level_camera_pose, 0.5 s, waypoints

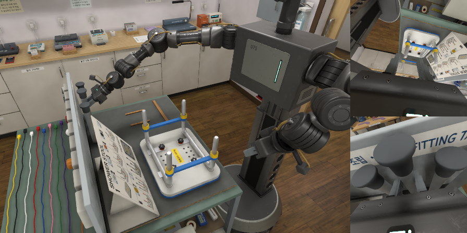R -475 666 964, -78 50 -37, -42 0 91, 29. L 246 518 497, -23 82 52, -91 0 -41, 45. Base. Camera 876, 0 61 79, 100 1 0
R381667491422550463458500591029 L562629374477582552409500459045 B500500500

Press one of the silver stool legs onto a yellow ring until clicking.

R418634494441550437427500568000 L562629374476582552409500459045
